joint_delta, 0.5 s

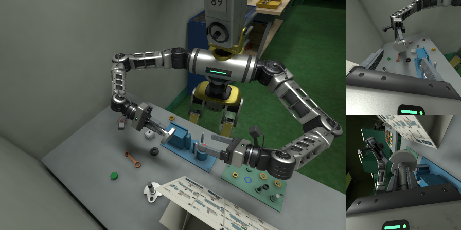R joints 93 66 -96 101 -23 52 -6, 454 -144 239, 8 93 -35, 30 -36 -88, 20. L joints 74 43 -64 86 -34 66 -99, 473 51 282, -16 -96 -22, -83 25 -50, 102. Torso joints 348. Base. Camera 786 74 764, -60 -29 -75, -38 92 -5

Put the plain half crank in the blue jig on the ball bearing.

R433429545554669355524480 L500501500501500499500500 B500500500
